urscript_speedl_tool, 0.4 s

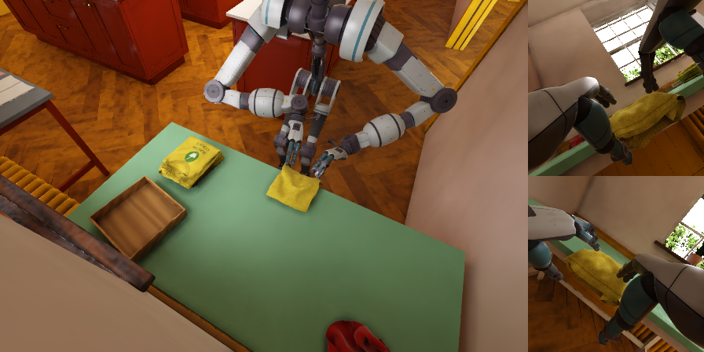R 166 953 793, -11 90 -42, -23 -43 -87, 119, tips 21 -13 152, 30 130 154, 6 130 155. L 278 955 694, -58 53 -62, 36 85 39, 111, tips 22 8 153, 30 -121 156, 6 -125 155. Base. Camera 974, 2 82 58, 100 -2 0

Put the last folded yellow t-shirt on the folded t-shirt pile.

speedl(in_tool([0.003, -0.005, 0.002, -0.11, 0.01, 0.00]), a=5) # right
rq_move(0) # right
set_thumb([0.000, 0.000, 0.000]) # right
set_index([0.000, 0.000, 0.000]) # right
set_middle([0.000, 0.000, 0.000]) # right
speedl(in_tool([0.001, 0.014, -0.006, 0.00, 0.00, 0.00]), a=5) # left
rq_move(0) # left
set_thumb([0.000, 0.000, 0.000]) # left
set_index([0.002, -0.012, -0.004]) # left
set_middle([0.000, -0.005, -0.001]) # left
set_base([0.000, 0.000, 0.000])
